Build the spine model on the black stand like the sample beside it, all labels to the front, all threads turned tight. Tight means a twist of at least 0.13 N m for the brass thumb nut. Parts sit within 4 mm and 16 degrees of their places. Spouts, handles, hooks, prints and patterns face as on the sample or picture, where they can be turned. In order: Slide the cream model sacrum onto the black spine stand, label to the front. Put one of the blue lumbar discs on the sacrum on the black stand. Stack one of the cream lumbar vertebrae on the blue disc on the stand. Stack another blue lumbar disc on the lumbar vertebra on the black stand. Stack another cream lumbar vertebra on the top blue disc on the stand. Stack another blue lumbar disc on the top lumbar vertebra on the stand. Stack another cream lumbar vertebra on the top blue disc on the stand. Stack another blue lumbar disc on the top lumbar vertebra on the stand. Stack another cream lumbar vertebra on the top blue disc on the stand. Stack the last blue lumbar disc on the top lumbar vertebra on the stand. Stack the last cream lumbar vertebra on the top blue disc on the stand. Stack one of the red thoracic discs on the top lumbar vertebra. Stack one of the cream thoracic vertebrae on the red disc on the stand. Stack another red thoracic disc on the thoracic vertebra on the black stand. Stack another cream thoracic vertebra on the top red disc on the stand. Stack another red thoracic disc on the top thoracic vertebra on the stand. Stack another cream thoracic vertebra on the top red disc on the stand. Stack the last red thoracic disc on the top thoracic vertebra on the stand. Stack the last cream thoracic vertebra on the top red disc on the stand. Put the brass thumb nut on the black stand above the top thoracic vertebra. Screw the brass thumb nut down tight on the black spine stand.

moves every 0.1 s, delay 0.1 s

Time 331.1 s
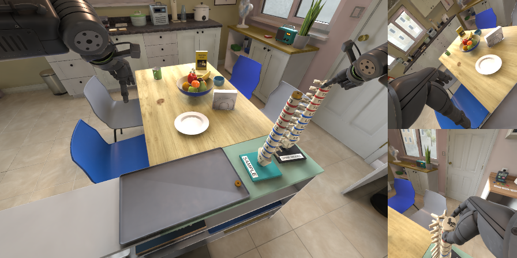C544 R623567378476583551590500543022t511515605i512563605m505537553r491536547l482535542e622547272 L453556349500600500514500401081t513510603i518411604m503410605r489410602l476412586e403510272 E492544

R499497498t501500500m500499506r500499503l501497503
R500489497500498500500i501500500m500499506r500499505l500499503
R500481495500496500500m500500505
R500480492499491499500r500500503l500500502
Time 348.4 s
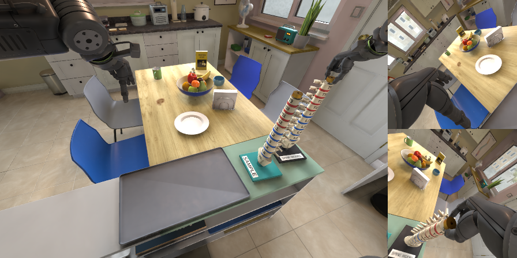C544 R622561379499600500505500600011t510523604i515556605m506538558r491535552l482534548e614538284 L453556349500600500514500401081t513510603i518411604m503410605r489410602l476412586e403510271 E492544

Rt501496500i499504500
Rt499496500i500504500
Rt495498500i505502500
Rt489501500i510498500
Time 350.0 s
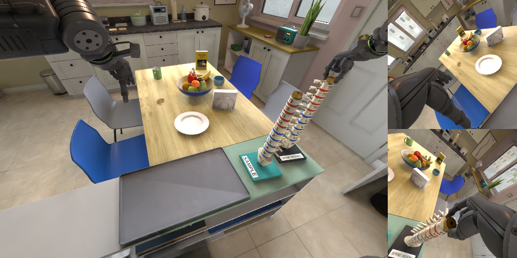C544 R622561379499600500505500600007t503525604i522553605m506538558r491535552l482534548e614538284 L453556349500600500514500401081t513510603i518411604m503410605r489410602l476412586e403510271 E492544

Rt510509497i494491497
Rt509510497
Rt504500500i497501500
Rt501497500i499503500
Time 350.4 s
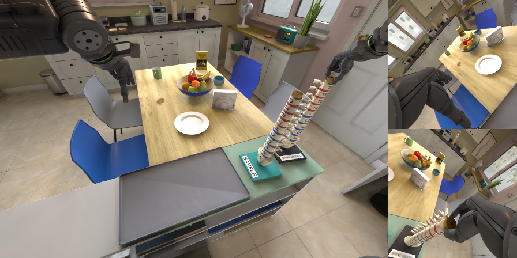C544 R622561379499600500505500600012t511522604i513556605m506538558r491535552l482534548e614538284 L453556349500600500514500401081t513510603i518411604m503410605r489410602l476412586e402510271 E492544

Rt500496500i500504500
Rt497497499i503503499
Rt492500500i509500500
Rt487505500i513496500
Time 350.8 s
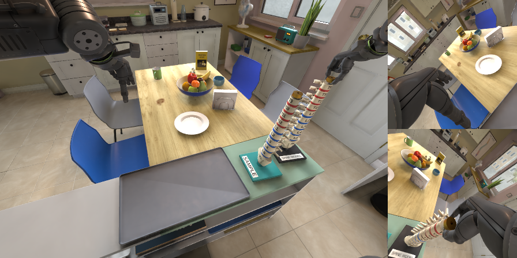C544 R622561379499600500505500600018t511519604i513560605m506538558r491535552l482534548e614538284 L453556349500600500514500401081t513510603i518411604m503410605r489410602l476412586e403510271 E492544

Rt487507500i513493500
Rt493508500i506492500
Rt501509500i499491499
Rt507511499i494489498
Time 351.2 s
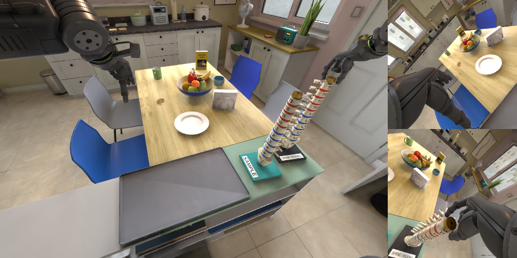C544 R622561379499600500505500600009t497524604i528554605m506538558r491535552l482534548e614538284 L453556349500600500514500401081t513510603i518411604m503410605r489410602l476412586e403510271 E492544

Rt509511499i494490497
Rt509506499i495492497
Rt509506499i495493497
Rt510506499i494493497
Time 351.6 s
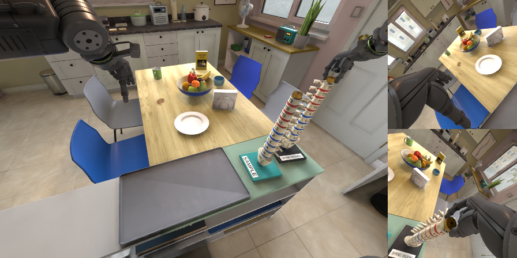C544 R622561379499600500505500600004t499528604i525551605m506538558r491535552l482534548e614538284 L453556349500600500514500401081t513510603i518411604m503410605r489410602l476412586e403510271 E492544

Rt511506498i494493497
R499499498t511507498i494493497
Rt511508498i494492497
Rt510510497i494491497
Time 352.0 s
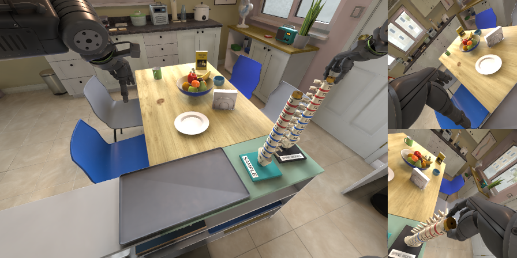C544 R622561379499600500505500600009t504524604i520555605m506538558r491535552l482534548e614538284 L453556349500600500514500401081t513510603i518411604m503410605r489410602l476412586e403510271 E492544

Rt509511497
Ri498490497
Rt502499500i498502500
Rt501496500i499504500
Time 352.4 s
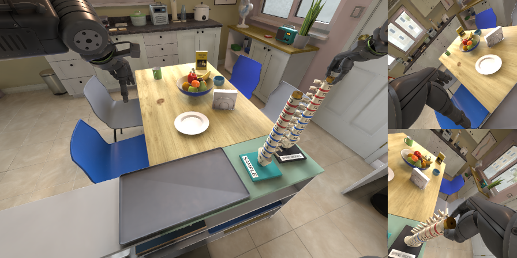C544 R622562379499600500505500600013t511522605i513557605m506538558r491535552l482534548e614538284 L453556349500600500514500401081t513510603i518411604m503410605r489410602l476412586e403510271 E492544

Rt499496499i501503499
Rt494499499i506501499
Rt489503500i512497500
Rt486507500i513494500
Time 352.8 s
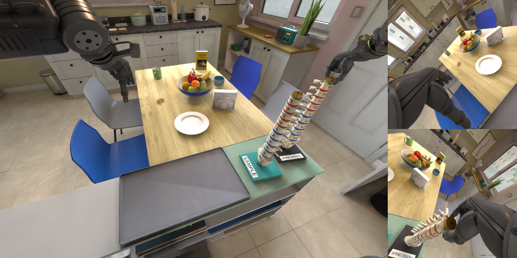C544 R622561379499600500505500600018t510518604i514560605m506538558r491535552l482534548e614538284 L453556349500600500514500401081t513510603i518411604m503410605r489410602l476412586e403510271 E492544

Rt490508500i509493500
Rt498509499i502492499
Rt506510499i496490498
Rt509511499i494489498
